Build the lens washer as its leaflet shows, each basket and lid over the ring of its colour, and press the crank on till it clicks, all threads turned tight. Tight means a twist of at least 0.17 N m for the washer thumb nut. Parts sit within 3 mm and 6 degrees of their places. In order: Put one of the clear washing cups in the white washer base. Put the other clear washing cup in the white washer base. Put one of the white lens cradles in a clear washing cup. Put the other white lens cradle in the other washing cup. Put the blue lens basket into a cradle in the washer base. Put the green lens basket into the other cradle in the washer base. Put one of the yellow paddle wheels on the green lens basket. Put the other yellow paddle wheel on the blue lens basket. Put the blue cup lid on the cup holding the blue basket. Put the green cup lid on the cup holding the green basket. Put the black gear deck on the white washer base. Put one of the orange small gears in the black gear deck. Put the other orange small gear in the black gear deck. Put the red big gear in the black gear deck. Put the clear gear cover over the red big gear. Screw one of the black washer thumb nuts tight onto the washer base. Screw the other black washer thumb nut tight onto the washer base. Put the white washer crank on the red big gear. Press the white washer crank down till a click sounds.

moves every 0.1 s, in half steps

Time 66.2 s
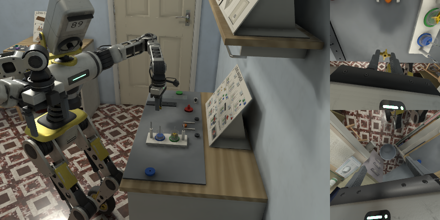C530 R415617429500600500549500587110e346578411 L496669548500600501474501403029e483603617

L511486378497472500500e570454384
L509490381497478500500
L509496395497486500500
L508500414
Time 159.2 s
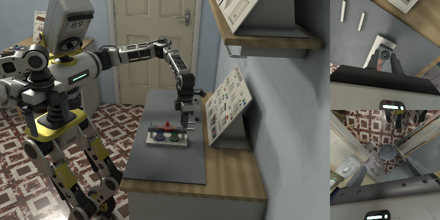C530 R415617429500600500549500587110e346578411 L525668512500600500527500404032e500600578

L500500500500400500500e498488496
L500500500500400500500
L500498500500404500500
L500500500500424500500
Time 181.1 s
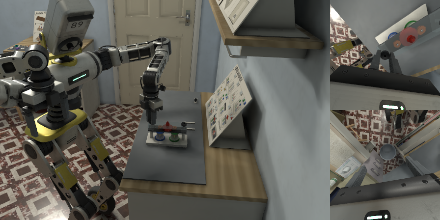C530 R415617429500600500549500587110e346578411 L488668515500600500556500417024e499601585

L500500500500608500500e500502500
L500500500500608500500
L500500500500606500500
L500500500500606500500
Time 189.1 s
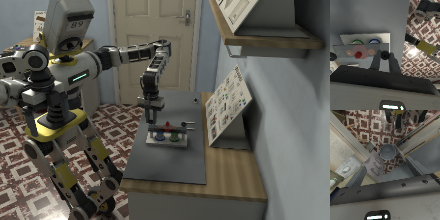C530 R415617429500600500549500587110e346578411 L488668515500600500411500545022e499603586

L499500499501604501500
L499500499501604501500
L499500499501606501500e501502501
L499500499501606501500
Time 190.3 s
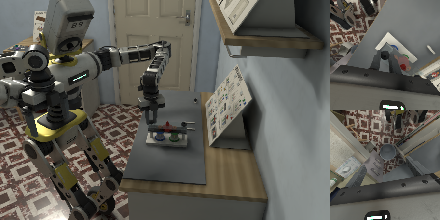C530 R415617429500600500549500587110e346578411 L488668515500600500593500537022e499605586

L499500501501520501500
L499500501500504500500
hold
hold
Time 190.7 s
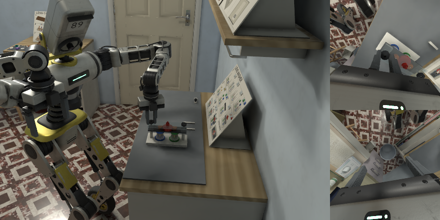C530 R415617429500600500549500587110e346578411 L488668515500600500596500528022e499605586

L499500501500456500510
L499500501500414500500
L500500500500398500500
L500500500500398500500e500494497
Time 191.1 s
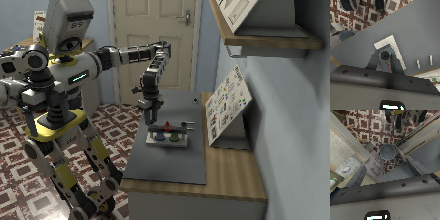C530 R415617429500600500549500587110e346578411 L488668515500600500562500579032e499605586

L500500500500400500500
L500500500500400500500
L500500500500398500500
L500500500500398500500e499490499
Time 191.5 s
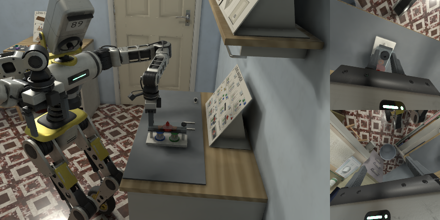C530 R415617429500600500549500587110e346577411 L488668515500600500489500599032e500605586

L500500500500400500500
L501498499500400500500
L500500500500400500500
L500500500501400499500
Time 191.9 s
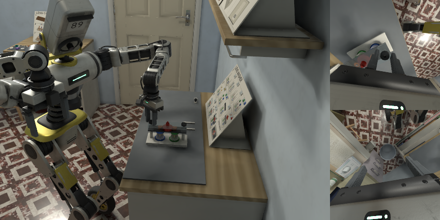C530 R415617429500600500549500587110e346578411 L488668515500600500430499571032e499604585

L500500500501400499500
L500500500499400499500e499492499
L500500500499398499500
L500500500500398500500
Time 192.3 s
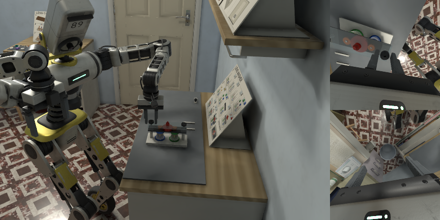C530 R415617429500600500549500587110e346578411 L488668515500600501400500492032e499603585

L500500500500400500500
L500500500500400500500
L500500500500400500500e499490499
L500500500500400500500
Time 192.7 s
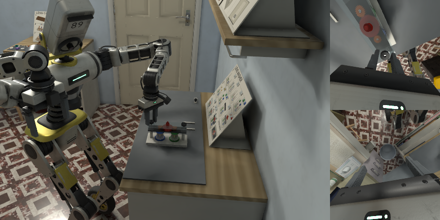C530 R415617429500600500549500587110e346578411 L488668515500600500434500425032e499602585

L500500500500400497500
L500500500501398499500
L500500500500398500500
L500500500500400500500
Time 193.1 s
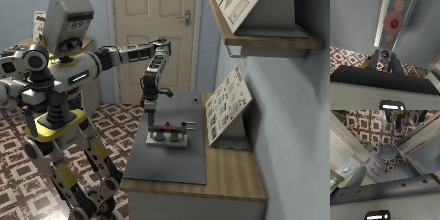C530 R415617429500600500549500587110e346578411 L488668515500600500506500400032e499602585

L500500500500400500500e500494500
L500500500500404500500
L500500500500424500500
L500500500500446500500
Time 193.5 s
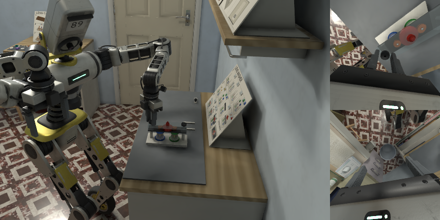C530 R415617429500600500549500587110e346577411 L488668515500600500564501424032e499601585

L500500500500468500500
L500500500500484500500
hold
hold
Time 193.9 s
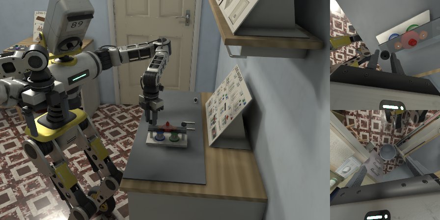C530 R415617429500600500549500587110e346578411 L488668515500600500573501432032e499601585

L500500500500500500468
hold
hold
hold
L500500500500508500500
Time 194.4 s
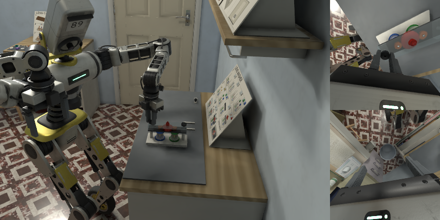C530 R415617429500600500549500587110e346578411 L488668515500600500573501432024e499601585

L500500500500546500500
L500500500500584500500e499494499
L500500500500600500500
L500500500500604500500
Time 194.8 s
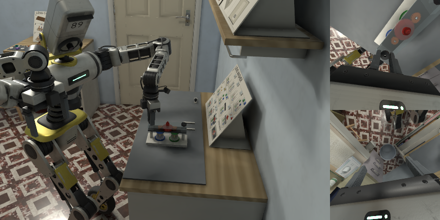C530 R415617429500600500549500587110e346578411 L488668515500600500528501404024e499601585

L500500500500606500500
L500500500500606500500
L500500500500606500500
L500500500500604500500e500500500
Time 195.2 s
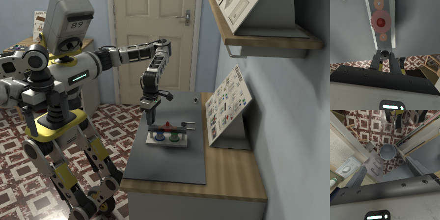C530 R415617429500600500549500587110e346578411 L488668515500600500450500414024e499603585

L499500499500604500500
L499500499500606500500
L499500499501606501500e501502499
L499500499501604501500
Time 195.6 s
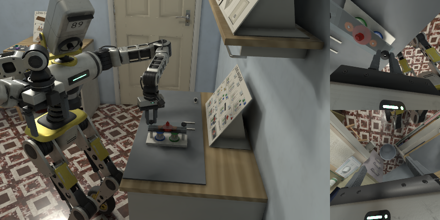C530 R415617429500600500549500587110e346578411 L488668515500600500406500467024e499603585

L499500499500604500500
L499500499499606501500e499498499
L499500499500606503500
L499500499501606501500
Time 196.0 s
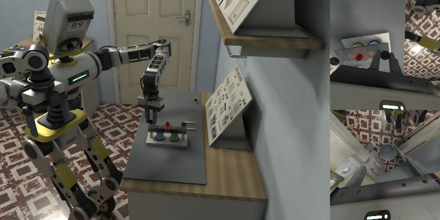C530 R415617429500600500549500587110e346578411 L488668515500600501416500554024e499603585

L499500499501606501500
L499500499500604503500
L499500499500604503500e500500500
L499500499501606501500
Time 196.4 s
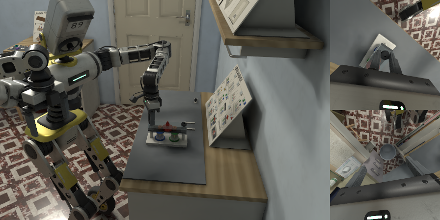C530 R415617429500600500549500587110e346578411 L488668515500600500480500598024e499604586

L497500500501606501500
L497500500501604501500
L497500500501604501500e500496497
L497500500501606501500
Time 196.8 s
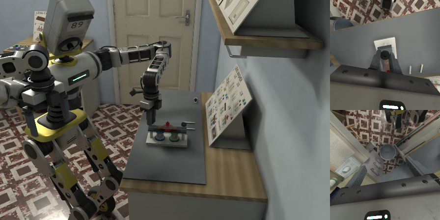C530 R415617429500600500549500587110e346578411 L488668515500600500557500582024e499605586

L497500500501606501500
L497500500501598501500
L497500500500560500500
L499500501500520500500
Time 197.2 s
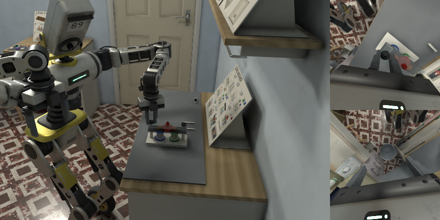C530 R415617429500600500549500587110e346578411 L488668515500600500595500530024e499605586

hold
hold
L499500501500456500510
L499500501500414500508e500494500
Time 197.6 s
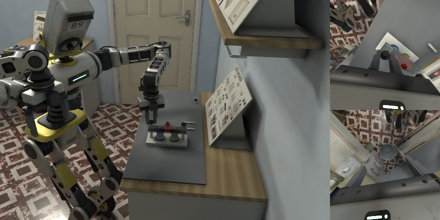C530 R415617429500600500549500587110e346578411 L488668515500600500591500541028e499606586

L500500500500400500500
L501500499500398500500
L500500500500398500500
L500500500500400500500e498492496
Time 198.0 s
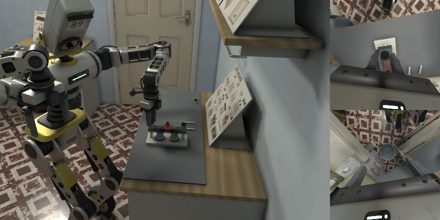C530 R415617429500600500549500587110e346577411 L488668515500600500537500593032e500605586

L500500500500400500500
L500500500500398500500
L500500500500398500500
L500500500500400500500
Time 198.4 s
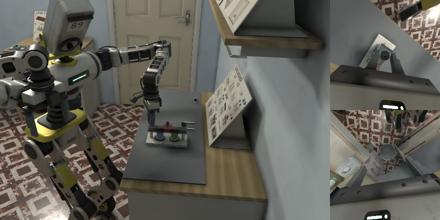C530 R415617429500600500549500587110e346578411 L488668515500600500470500595032e499604585

L500500500500400500500e500494500
L500500500501400499500
L500500500501400499500
L500500500500400500500
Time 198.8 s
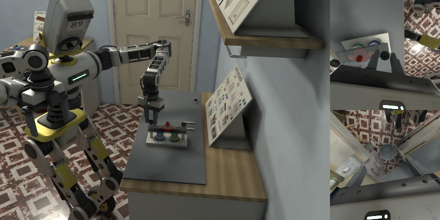C530 R415617429500600500549500587110e346577411 L488668515500600501408500539032e500604585

L500500500499398499500e499494501
L500500500499398499500
L500500500500400500500
L500500500500400500500
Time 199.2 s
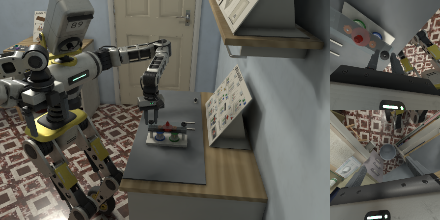C530 R415617429500600500549500587110e346578411 L488668515500600500407500464032e499603585

L500500500500400500500e500496500
L500500500500400500500
L500500500500400500500
L500500500501400499500e500494500
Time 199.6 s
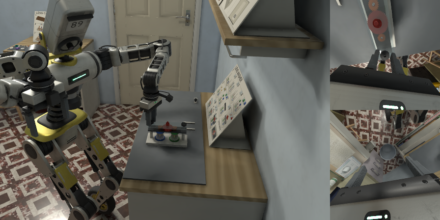C530 R415617429500600500549500587110e346577411 L488668515500600500458500409032e499603585

L500500500501398499500
L499498499500398500500
L500500500500400500500
L500500500500404500500e499490499
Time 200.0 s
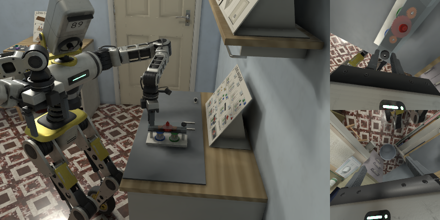C530 R415617429500600500549500587110e346578411 L488668515500600501534501406032e499602585

L500500500500424500500
L500500500500448500500
L500500500500468500500
L500500500500484500500
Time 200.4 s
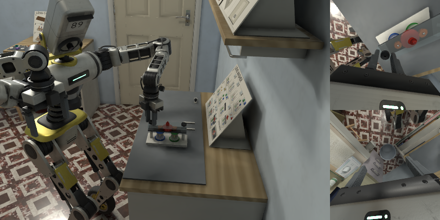C530 R415617429500600500549500587110e346578411 L488668515500600500571501430032e499601585

L500500500500494500500
hold
hold
L500500500500500500468
